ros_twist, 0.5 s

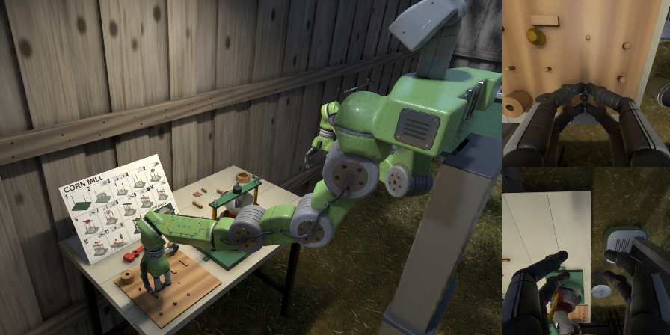R 458 -376 252, 0 14 -99, -100 -1 0, 53, tips 18 -35 146, 18 35 146, -18 35 146, -18 -35 146. L 551 398 41, 1 0 -100, -100 -1 -1, 0, tips 18 5 146, 18 -8 146, -18 -8 146, -18 5 146. Base. Camera -178 856 932, 56 -69 -46, -75 -66 7

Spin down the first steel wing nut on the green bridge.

right_twist: {linear: {x: 0.000, y: 0.000, z: 0.000}, angular: {x: 0.00, y: 0.00, z: 0.00}}
right_gripper: {position: 0.054}
right_thumb: {thumb_x: 0.000, thumb_y: 0.000, thumb_z: 0.000}
right_index: {index_x: 0.000, index_y: 0.000, index_z: 0.000}
right_middle: {middle_x: 0.000, middle_y: 0.000, middle_z: 0.000}
right_ring: {ring_x: 0.000, ring_y: 0.000, ring_z: 0.000}
left_twist: {linear: {x: -0.001, y: 0.001, z: 0.012}, angular: {x: 0.00, y: 0.00, z: 0.00}}
left_gripper: {position: 0.001}
left_thumb: {thumb_x: 0.000, thumb_y: 0.000, thumb_z: 0.000}
left_index: {index_x: 0.000, index_y: 0.000, index_z: 0.000}
left_middle: {middle_x: 0.000, middle_y: 0.000, middle_z: 0.000}
left_ring: {ring_x: 0.000, ring_y: 0.000, ring_z: 0.000}
cmd_vel: {linear: {x: 0.000, y: 0.000}, angular: {z: 0.000}}
